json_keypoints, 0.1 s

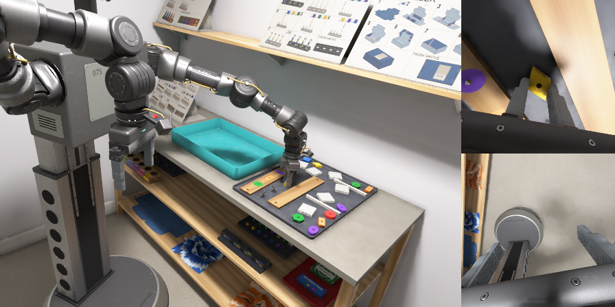R 420 -260 350, 0 0 -100, 13 -99 0, 110. L 635 458 20, 0 0 -100, 48 -88 0, 28. Base. Camera 850 -772 733, -33 83 -44, 91 41 9
{"right": {"points": [419.1, -260.1, 470.0, 411.1, -195.6, 350.0, 428.1, -324.5, 350.0]}, "left": {"points": [635.1, 458.4, 139.7, 646.5, 437.6, 19.7, 623.5, 479.3, 19.8]}, "base": [0.0, 0.0, 0.000]}

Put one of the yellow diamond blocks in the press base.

{"right": {"points": [419.4, -260.2, 469.8, 411.3, -195.7, 349.8, 428.3, -324.6, 349.9]}, "left": {"points": [635.0, 458.3, 145.0, 644.9, 440.7, 25.0, 625.3, 476.2, 25.0]}}
